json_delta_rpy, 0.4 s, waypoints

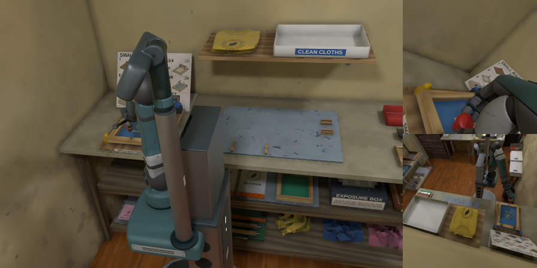R 321 -336 140, 18 -25 -95, 55 -77 31, 21, tips 16 27 124, 21 64 125, 4 63 125. Base. Camera -343 887 1004, 22 -79 -57, -97 -22 -7

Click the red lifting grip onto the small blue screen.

{"arm": {"position": {"x": 6.9, "y": -9.3, "z": -8.7}, "rotation": {"roll": 4.7, "pitch": 3.9, "yaw": 0.7}, "grip": 0.07, "thumb": {"thumb_x": 0.9, "thumb_y": 15.7, "thumb_z": -4.1}, "index": {"index_x": -0.3, "index_y": -9.3, "index_z": -2.8}, "middle": {"middle_x": -0.1, "middle_y": -6.1, "middle_z": -2.0}}, "base": {"forward": -0.3, "left": 0.0, "turn_left": 0.0}}
